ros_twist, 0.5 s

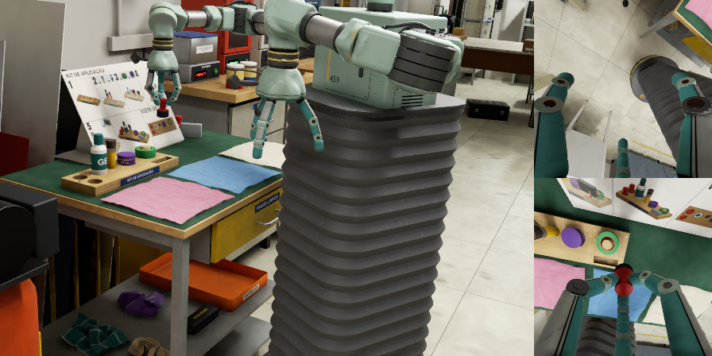R 323 -569 997, 0 0 -100, -98 -19 0, 20, tips 0 -16 146, 16 9 146, -17 10 147. L 417 176 1065, 0 0 -100, 0 -100 0, 142, tips 0 82 147, 71 -41 147, -71 -41 147. Base. Camera 1109 1166 1382, -54 -79 -31, -84 54 6

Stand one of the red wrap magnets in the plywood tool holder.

right_twist: {linear: {x: 0.163, y: 0.085, z: 0.015}, angular: {x: 0.01, y: -0.01, z: 0.17}}
right_gripper: {position: 0.006}
right_thumb: {thumb_x: 0.000, thumb_y: 0.000, thumb_z: 0.000}
right_index: {index_x: 0.000, index_y: 0.000, index_z: 0.000}
right_middle: {middle_x: 0.000, middle_y: 0.000, middle_z: 0.000}
left_twist: {linear: {x: 0.000, y: 0.000, z: 0.000}, angular: {x: 0.00, y: 0.00, z: 0.00}}
left_gripper: {position: 0.142}
left_thumb: {thumb_x: 0.000, thumb_y: 0.000, thumb_z: 0.000}
left_index: {index_x: 0.000, index_y: 0.000, index_z: 0.000}
left_middle: {middle_x: 0.000, middle_y: 0.000, middle_z: 0.000}
cmd_vel: {linear: {x: 0.000, y: 0.000}, angular: {z: 0.000}}
